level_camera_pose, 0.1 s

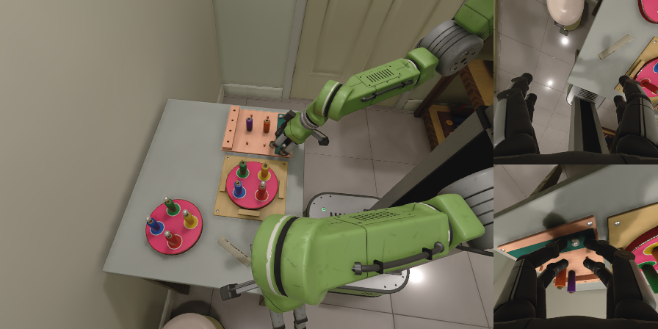R 101 673 485, -39 90 20, -44 0 -90, 24, tips 18 -20 147, 18 20 146, -18 20 146, -18 -20 147. L 49 532 57, 1 100 0, -26 0 96, 126, tips 18 74 147, 18 -74 147, -18 -74 147, -18 74 147. Base. Camera 696, -1 86 51, 100 1 0
R525668371461590520456500410024t500500500i500500500m500500500r500500500 L512633264501600500474500596126t500500500i500500500m500500500r500500500 B500500500

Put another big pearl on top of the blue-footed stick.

R526668371461590520456500410016t500505500i500496500m500496500r500505500
